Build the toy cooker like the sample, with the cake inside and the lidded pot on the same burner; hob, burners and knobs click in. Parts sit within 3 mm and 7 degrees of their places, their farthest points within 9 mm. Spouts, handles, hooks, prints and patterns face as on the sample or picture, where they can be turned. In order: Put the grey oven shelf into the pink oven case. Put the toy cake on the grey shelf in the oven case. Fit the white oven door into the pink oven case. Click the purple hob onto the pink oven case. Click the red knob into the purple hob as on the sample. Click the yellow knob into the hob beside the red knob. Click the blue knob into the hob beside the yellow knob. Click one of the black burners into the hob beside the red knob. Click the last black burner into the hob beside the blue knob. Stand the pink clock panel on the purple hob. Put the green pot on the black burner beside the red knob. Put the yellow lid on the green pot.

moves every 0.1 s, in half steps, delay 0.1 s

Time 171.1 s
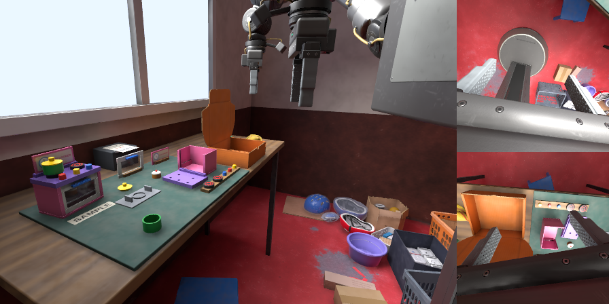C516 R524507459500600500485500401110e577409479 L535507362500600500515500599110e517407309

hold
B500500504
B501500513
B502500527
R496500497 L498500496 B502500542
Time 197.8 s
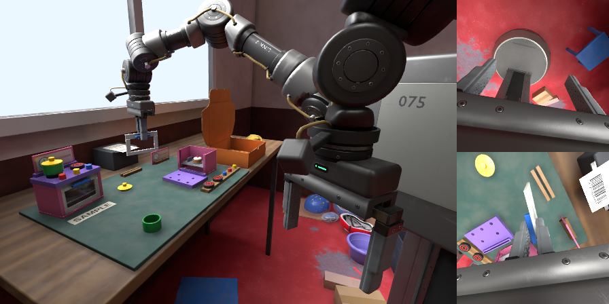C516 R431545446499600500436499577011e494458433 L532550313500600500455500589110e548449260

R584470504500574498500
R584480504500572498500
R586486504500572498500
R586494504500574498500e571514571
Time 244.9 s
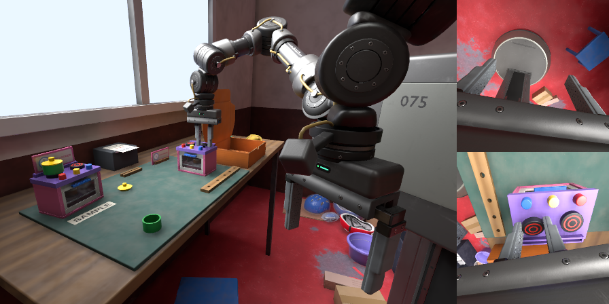C516 R481553454499600501404499530032e537460468 L532550313500600500455500589110e548449260

hold
hold
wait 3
R501532496
R501538496
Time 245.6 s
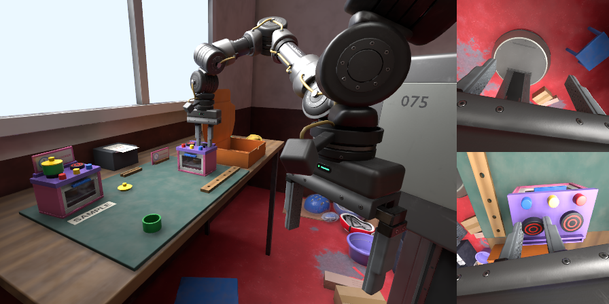C516 R481553454499600501405498530032e537460468 L533550313500600500455500589110e548449260

R501540496
hold
hold
R500528498
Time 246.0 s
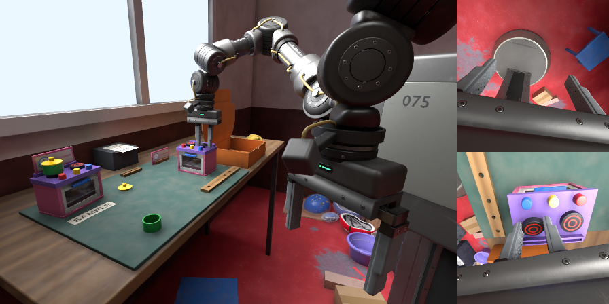C516 R481553453498600502405497530032e537460468 L533550313499600500455500589110e548449260

R500516498
R500506500
R500498500
R502496500
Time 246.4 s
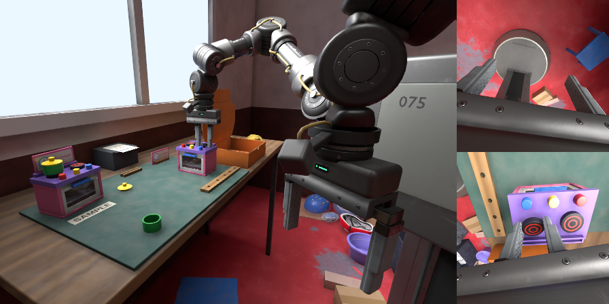C516 R481553453500600501404500529032e537460467 L532550313500600500455500589110e548449260

hold
hold
R500500500
hold
hold
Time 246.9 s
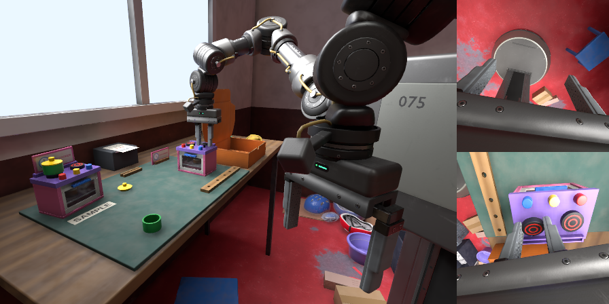C516 R481553454500600500404500529032e538459467 L532550313500600500455500589110e548449260

hold
R500500502
hold
hold
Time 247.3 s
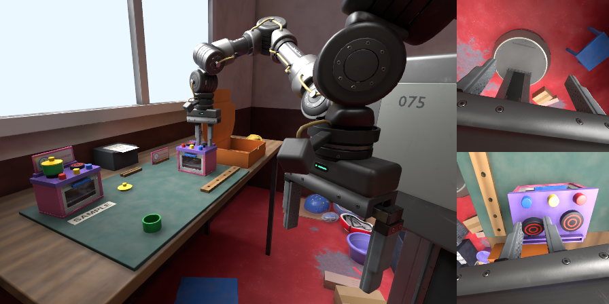C516 R481553454500600500404500529032e538459467 L532550313500600500455500589110e548449260

hold
R502502500
R502504500
R500506498
R500508498
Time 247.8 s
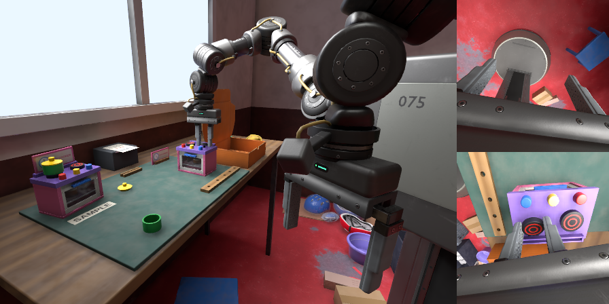C516 R481553454500600500404500529032e538460467 L532550313500600500455500589110e548449260

R500508498
R501510496
hold
hold
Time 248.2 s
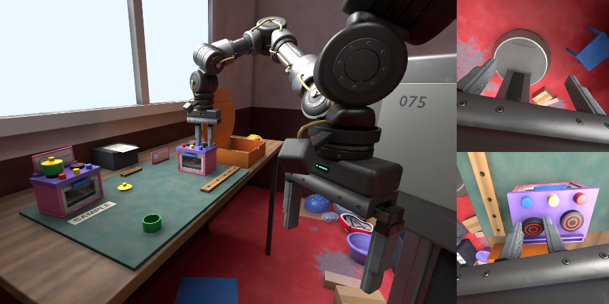C516 R481553454500600501404499530032e537460467 L532550313500600500455500589110e548449260

hold
R500506498
R500502498498500500510
R500502498498500500509
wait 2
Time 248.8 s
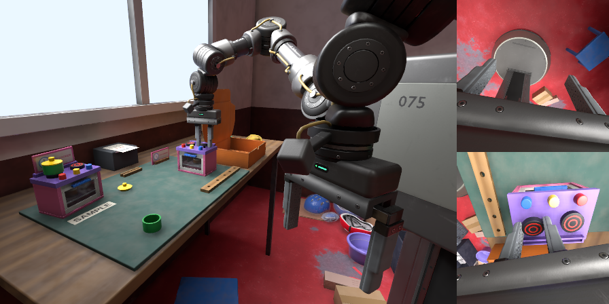C516 R481553454500600501404499529034e537460467 L532550313500600500455500589110e548449260

R500500500
hold
hold
R500498498498500500500
R500496498498500500488
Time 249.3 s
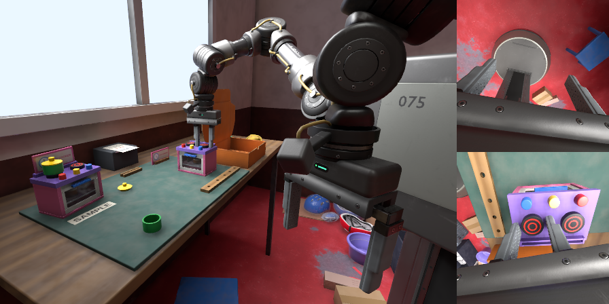C516 R481554454500600500404500529041e537460468 L532550313500600500455500589110e548449260

hold
hold
hold
hold
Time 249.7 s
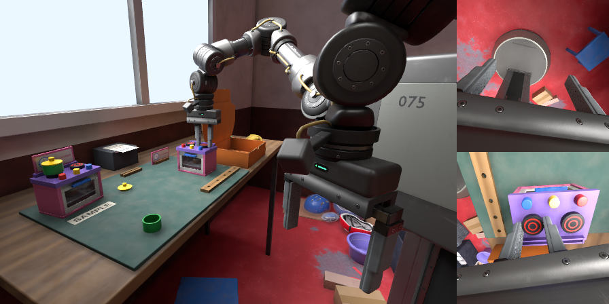C516 R481553453500600499404500529032e538460468 L532550313500600500455500589110e548449260

hold
R500500500500500500495
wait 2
R500504498
R500508498
R500512498
R500516500
hold
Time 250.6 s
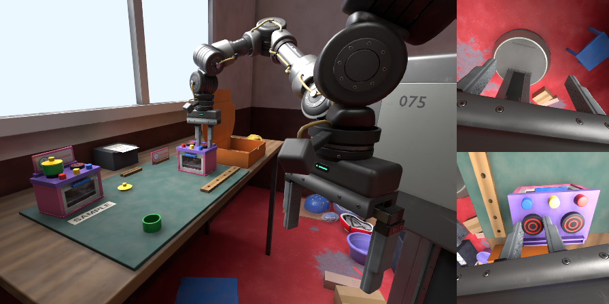C516 R481554453500600500404500529032e537460468 L532550313500600500455500589110e548449260

hold
hold
R500508500
R500500500500500498510
R500500500500500498509
